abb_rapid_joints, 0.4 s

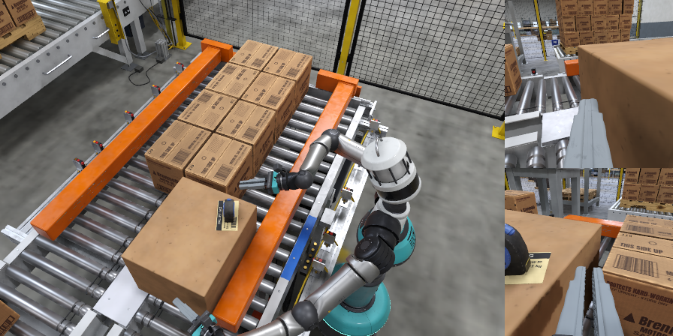R joints 91 19 -83 111 -159 74 82, 532 92 1040, 91 33 -26, 32 -94 -6, 8. L joints 40 50 30 49 -93 71 -65, 530 558 976, 95 -27 -12, -27 -96 5, 0. Torso joints 120. Camera 115 872 2165, 28 -59 -76, -90 -43 0
T_ROB_R: MoveAbsJ [90.8,19.3,-83.3,110.7,-159.0,74.4,82.2], vmax, fine, tool0;
T_ROB_R: g_MoveTo 8.1;
T_ROB_L: MoveAbsJ [40.5,49.7,30.0,49.0,-93.3,71.5,-64.8], vmax, fine, tool0;
T_ROB_L: g_MoveTo 0.0;
Set_torso [119.8];

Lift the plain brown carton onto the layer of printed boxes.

T_ROB_R: MoveAbsJ [93.1,14.5,-97.6,103.7,-163.6,71.0,96.4], vmax, fine, tool0;
T_ROB_R: g_MoveTo 0.0;
T_ROB_L: MoveAbsJ [40.5,49.9,29.7,49.2,-93.2,71.3,-64.5], vmax, fine, tool0;
T_ROB_L: g_MoveTo 0.5;
Set_torso [118.2];
